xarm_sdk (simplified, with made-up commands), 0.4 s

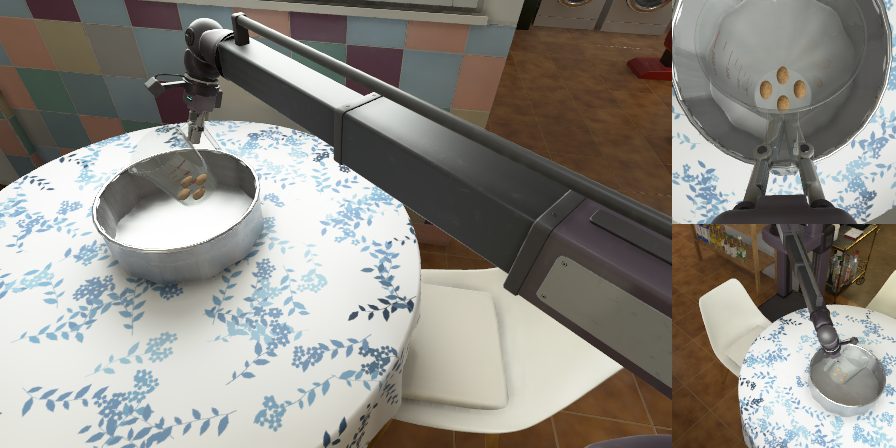R 630 831 970, -28 23 -93, 60 80 2, 5. Camera -50 425 1435, 71 11 -69, 16 -99 2
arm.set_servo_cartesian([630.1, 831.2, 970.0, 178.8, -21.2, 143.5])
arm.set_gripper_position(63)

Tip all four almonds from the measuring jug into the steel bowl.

arm.set_servo_cartesian([613.5, 843.0, 957.5, 178.8, -4.7, 143.6])
arm.set_gripper_position(0)
